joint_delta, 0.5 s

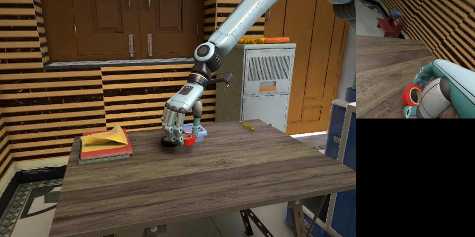R joints -91 45 11 79 58 21 -82, 156 829 606, 0 0 -100, -53 85 0, 54, tips 18 20 148, 25 90 149, 5 92 150, -15 84 145, -33 86 130. Camera -599 1057 911, 92 -25 -30, -26 -97 -1

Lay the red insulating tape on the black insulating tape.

R503498493502481507518485t501516498i500491499m500493499r500500500l500500500
